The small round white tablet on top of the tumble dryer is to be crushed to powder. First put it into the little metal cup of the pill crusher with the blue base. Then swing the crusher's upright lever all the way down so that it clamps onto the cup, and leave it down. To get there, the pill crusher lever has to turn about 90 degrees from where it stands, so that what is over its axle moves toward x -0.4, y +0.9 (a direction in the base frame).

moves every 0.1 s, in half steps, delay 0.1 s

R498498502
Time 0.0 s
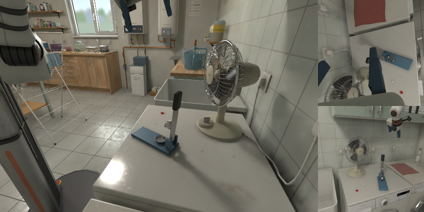C527 R484497356521578441406532509096e413460360

R498502500
R498510496500496504500
R500526486500488512500
R504544478502480518500
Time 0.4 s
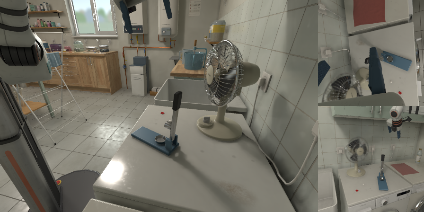C527 R484499356520578441405530507096e413461359

R506562472502472524500
R504580470502464528500
R504596476504454532500
R502610486506446534500
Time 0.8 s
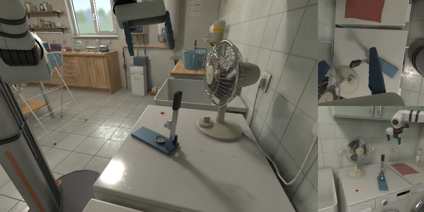C527 R485518348517584449403507478096e417472347

R500622498508438534500
R500626516510432532500
R498628534512428528500
R496624552512424524500
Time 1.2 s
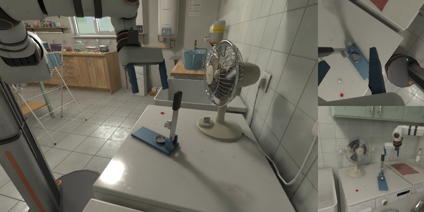C527 R486542350517591462422489439096e420486338

R494614570512422518500
R492602584514424510500
R492586594514428504500
R492570594514434500500
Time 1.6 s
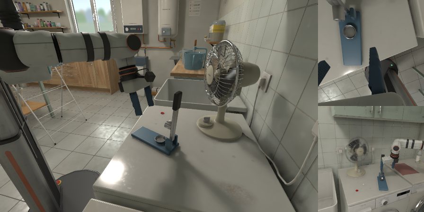C527 R484567365523596482471489405096e422508332

R494552592512442498500
R494538584512452496500
R494526570510462494500
R494516550506474494500
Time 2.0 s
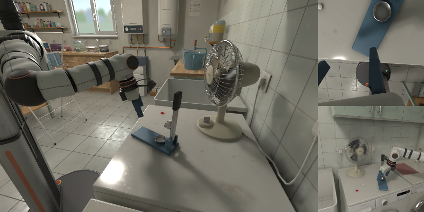C527 R483578385529596502515498401096e422532336

R494508532504484496500
hold
R500500504
hold
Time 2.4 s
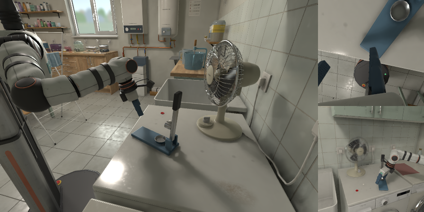C527 R482580389530595506522499403096e422535337

hold
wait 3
R496498502
hold
hold
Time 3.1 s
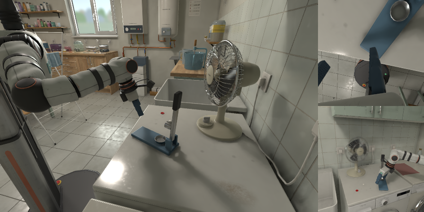C527 R482579389530595506522499402096e422534337

hold
R510502506500498500500
R526508510502498498488
R546512520504496498500
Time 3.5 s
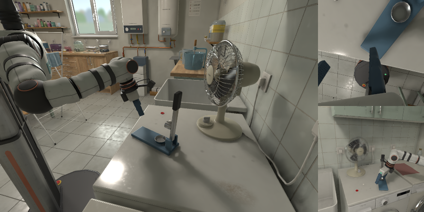C527 R484580390530595507523500403096e422536338

R564514532504494496464
R574514544504492494500
R576512552504490494469
R574510558504490492500
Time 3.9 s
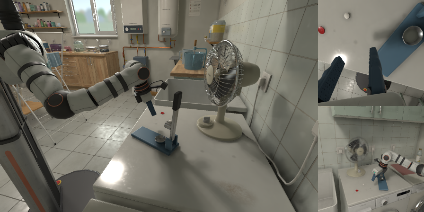C527 R500583398532594512529503404045e429550357

R570514558500490490491
R560524554498492492500
R548532546498494492500
R530530530498496494500
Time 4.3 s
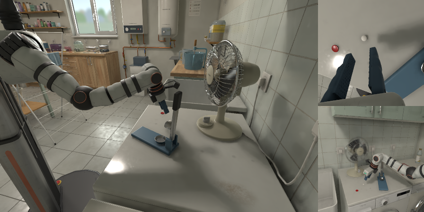C527 R514589410535593514534501406036e435551374

R514524514
R504512504
hold
hold
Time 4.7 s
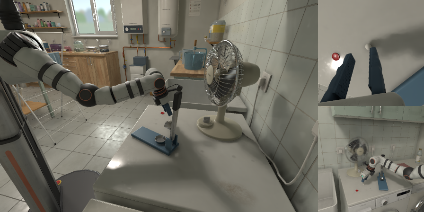C527 R516593412536592514535500406036e436551377

hold
R506514504500500498497
R514530506500500498494
R514540508
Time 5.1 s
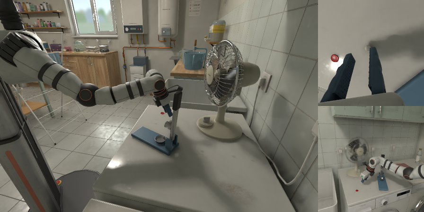C527 R517595412537592514535500406035e436551378

R510544508
R506534504500500500500
R500522502
hold
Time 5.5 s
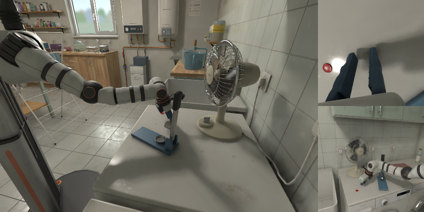C527 R520603413536592514535500406030e437550382

R496502500
hold
R498498500500500500470
hold
hold
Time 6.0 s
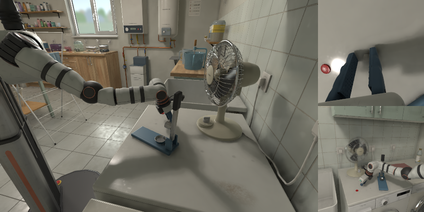C527 R520604413536592514535500406029e437550382

hold
hold
hold
hold
R494484496500504498500
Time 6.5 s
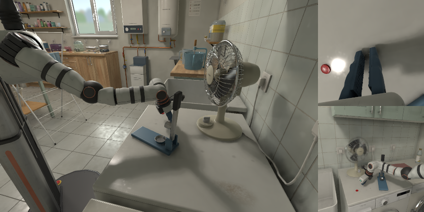C527 R520604413536592514535500406014e437550382

R492468488500510498500
R482458466500520498500
R474454446500528498500
R468462434500534500500
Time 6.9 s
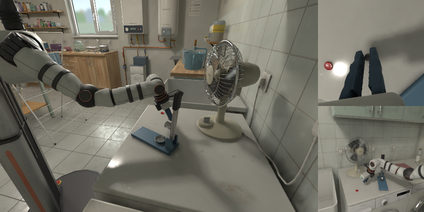C527 R517597408539591510525500403014e435552377

R466472430500536500500
R468480430500536498500
R468484430498538496500
R468490426498538494500
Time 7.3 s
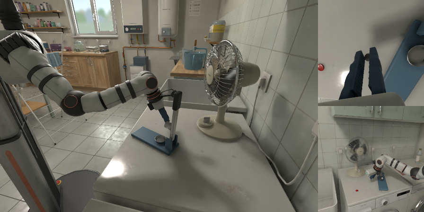C527 R511591393542591500498501400014e430553363

R468494424498538494500
R470500420496536494500
R474506422496532494500
R484512440498524496500
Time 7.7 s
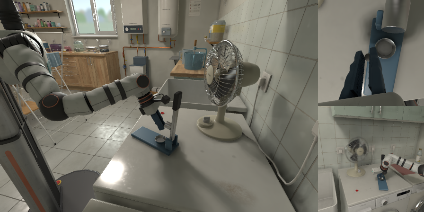C527 R504591374545588485468500405014e424547346

R494516464500516498500
R498510484
hold
hold
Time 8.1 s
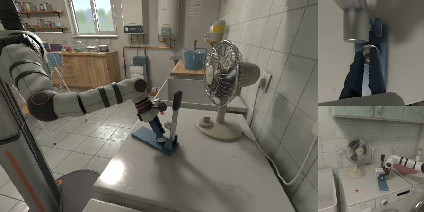C527 R503593369545588482462500408014e422545344

hold
R498508502
R498514502
R498516502
R498514502500500500510
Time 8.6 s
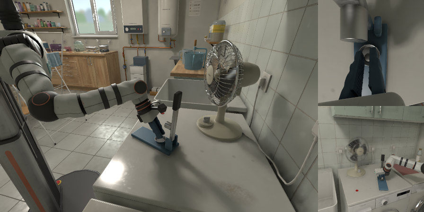C527 R503595369545588482462500408014e422547344

R498508502500500500504
hold
hold
hold
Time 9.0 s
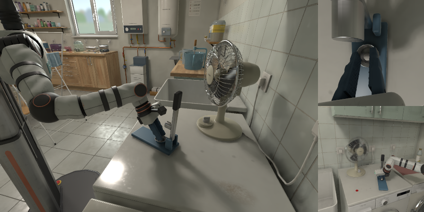C527 R503597369545588482462500408019e422547345

R500500500
hold
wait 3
R496484504
R492464506500500500497
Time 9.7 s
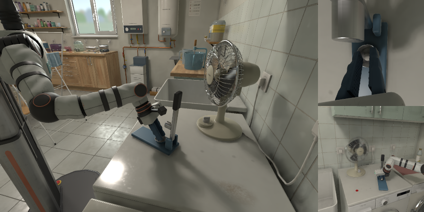C527 R503596369544588482462500408019e422547344

R492434510504502500497
R494408510506502502500
R498396506508502504493
R506392504510504506484
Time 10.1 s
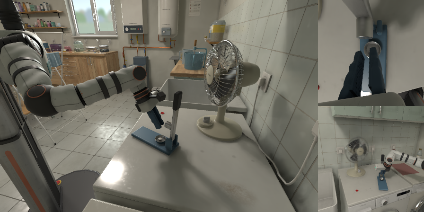C527 R502578371543589485461504408009e425538341

R512394498512506504500
R518394494512504502500
R524396488512504500500
R532400484510504498500
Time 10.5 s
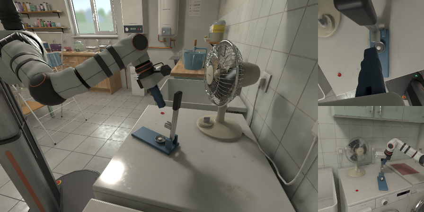C527 R506555369541591492458512410000e431532344

R544408476510504496500
R552420468508504494500
R556448462506504492500
R556480460506504492500
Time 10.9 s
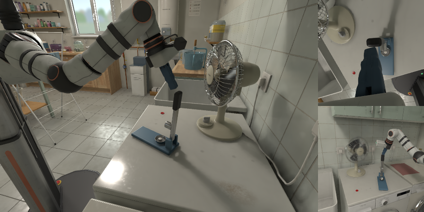C527 R517538362544590498456519413000e438525352

R548520464504502492500
R538548474502502494500
R522552486502502496500
R506540498
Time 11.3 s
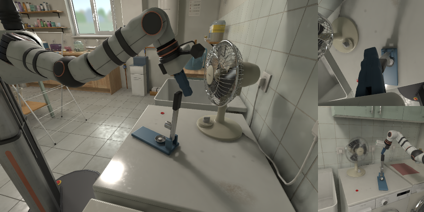C527 R526546356546589500455524414000e439525354

R498520500
hold
R498500502
R498500502
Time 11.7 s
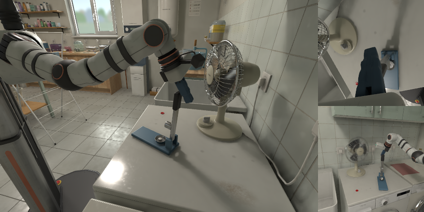C527 R526549356547588500455524414000e439526353

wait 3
R496498500
hold
R496498502
hold
hold
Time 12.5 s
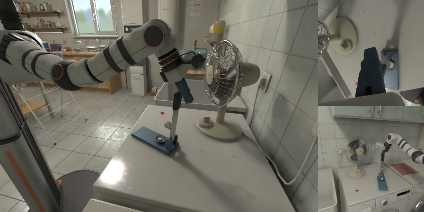C527 R526549356547588500455524414000e439526353

R486498510500500502500
R470496520502500506500
R452496532502502510500
R438498542502502514500
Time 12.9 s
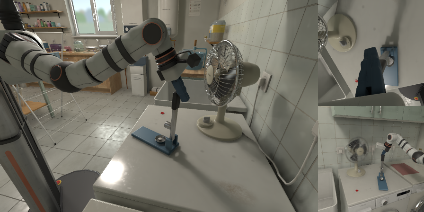C527 R520549360544590500453523415000e437528351

R428502550502502516500
R424510556502502514500
R424520556502502510500
R428530554502502508500
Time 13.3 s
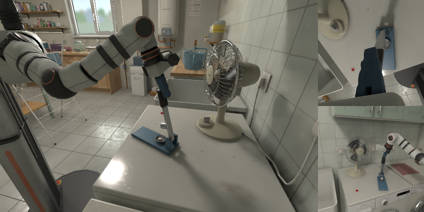C527 R507550370536593500451519415000e434530348

R432540552
R436550548500502502500
R442558544
R448564540498500500500
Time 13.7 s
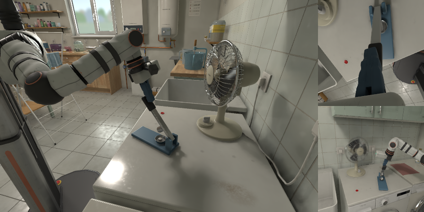C527 R492562381535594499449518416000e427532340

R456572536
R462576532500500502500
R472566524
R482552516500500502500
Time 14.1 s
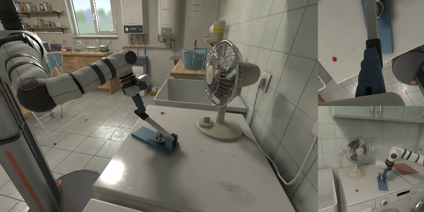C527 R484578387535594498449517416000e423537339

R488544510500502504500
R490538508
R492532508500500502500
R492532506
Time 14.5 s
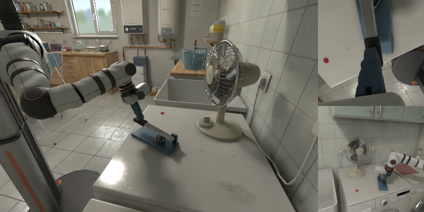C527 R482585389534594497448516416000e421543341

R496528504
hold
hold
R506518498
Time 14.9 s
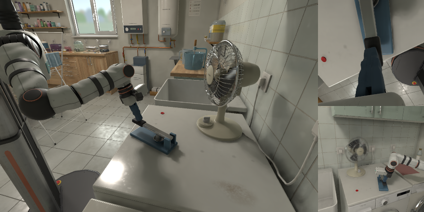C527 R480586390533594498448516416000e421543341

R508504498
R510488496
R514474492500500498500
R514466492
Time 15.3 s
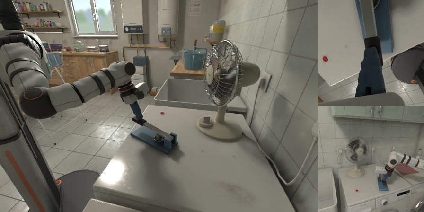C527 R482583389532595498448516416000e422542341

R506474498500500496500
R498488502
hold
hold
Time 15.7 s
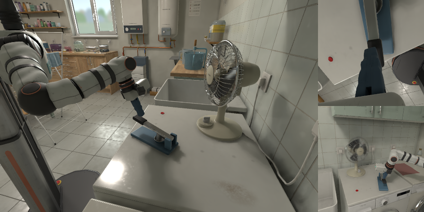C527 R483579388534594498448517416000e423538339

hold
hold
R500500502
R502500502
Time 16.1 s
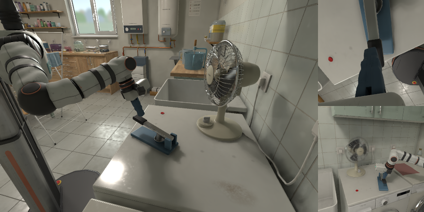C527 R483579388534594498449517416000e423538339

hold
hold
hold
hold
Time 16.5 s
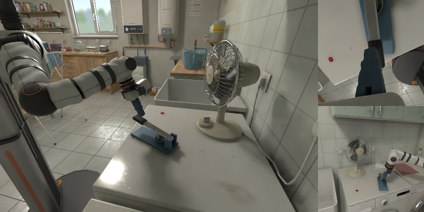C527 R484579388534594498449517416000e423539339

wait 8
R496512504500500502500
R492528508
R490536508500500502500
R492536508500500502500
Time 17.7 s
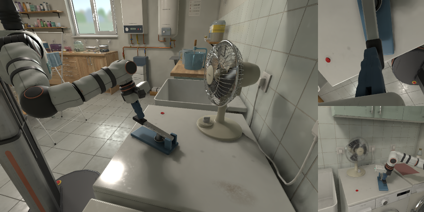C527 R482585389533594498448516416000e422542340

R494530506
R494522504
R496510502
hold
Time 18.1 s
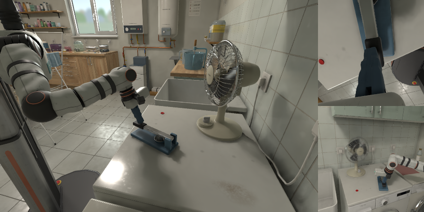C527 R482589389533595498448516416000e420545341

hold
R498492502
R498476502500500502519
R494450506
R488432510500500500540
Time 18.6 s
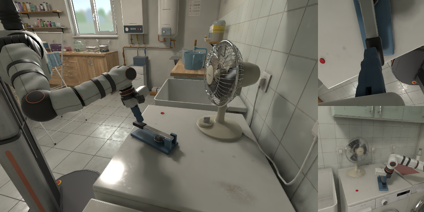C527 R481586389532595498448516416000e422542341

R480428516498500500540
R474432520498500500540
R478450518500500500540
R484472512500500500538
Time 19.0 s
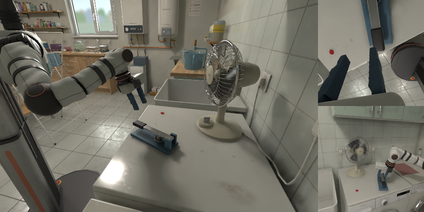C527 R477571393532595498448516416071e425539342

R490488508
hold
hold
hold
